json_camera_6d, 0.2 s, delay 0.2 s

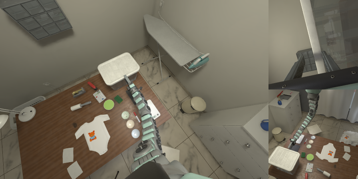R -88 -119 907, -52 -80 31, 0 36 93, 52. Base. Head -31 69. Camera 1833, 0 -36 -93
{"arm": {"position": [-0.088, -0.119, 0.907], "rotation": [0.854, -0.484, 0.191, -0.002, 0.363, 0.932], "gripper": 0.052}, "base": [0.000, 0.000, 0.000], "head": [-0.549, 1.200]}

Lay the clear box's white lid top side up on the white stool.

{"arm": {"position": [-0.090, -0.130, 0.886], "rotation": [0.854, -0.484, 0.192, -0.005, 0.361, 0.932], "gripper": 0.052}, "base": [0.000, 0.000, 0.000], "head": [-0.549, 1.200]}
